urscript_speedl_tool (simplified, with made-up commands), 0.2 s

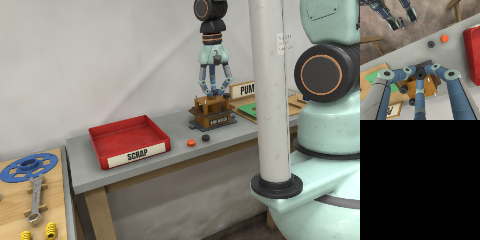R 90 258 842, 1 100 -2, -88 2 48, 19, tips 0 -17 146, 16 9 146, -15 9 146. Base. Camera 408, -3 38 92, 100 9 0

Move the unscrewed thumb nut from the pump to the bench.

speedl(in_tool([0.027, -0.042, 0.064, -0.03, 0.02, 1.87]), a=5)
rq_move(247)
set_thumb([0.000, 0.000, 0.000])
set_index([0.000, 0.000, 0.000])
set_middle([0.000, 0.000, 0.000])
set_base([0.000, 0.000, 0.00])
